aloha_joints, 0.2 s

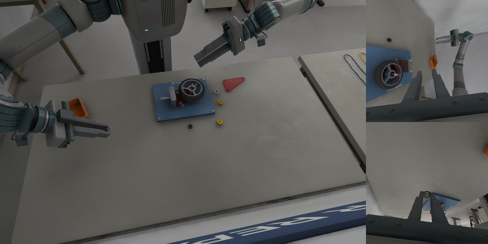R joints 75 68 -59 99 118 -88 -57, 554 -347 935, 0 60 -80, -100 0 0, 20. L joints 90 59 -80 132 122 -37 62, 444 50 1013, -1 -89 -45, -1 -45 89, 29. Torso joints 563. Base. Camera 896 -216 1508, -42 20 -88, 38 92 2
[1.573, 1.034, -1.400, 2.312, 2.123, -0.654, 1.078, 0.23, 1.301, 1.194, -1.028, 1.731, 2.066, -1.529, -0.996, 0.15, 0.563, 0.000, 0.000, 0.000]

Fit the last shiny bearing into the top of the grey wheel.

[1.331, 1.084, -1.243, 2.292, 2.418, -0.516, 0.710, 0.23, 1.278, 1.205, -1.025, 1.804, 2.190, -1.397, -0.966, 0.00, 0.561, 0.000, 0.000, 0.000]
